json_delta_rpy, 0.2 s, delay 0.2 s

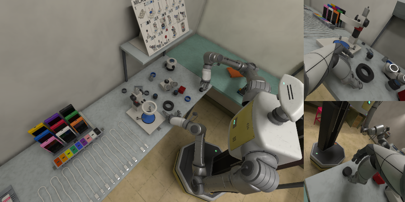R 315 -411 57, 0 3 -100, -19 98 3, 50, tips 13 18 134, 26 84 135, 7 84 135, -11 44 71. L 495 -89 49, 40 -77 -50, -89 -46 -1, 64, tips 10 4 134, 16 -106 135, 7 -47 80, -11 -44 71. Base. Camera 501 491 995, 13 -54 -83, -94 -34 7

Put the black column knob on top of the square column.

{"right": {"position": {"x": 0.0, "y": -0.1, "z": -0.2}}}
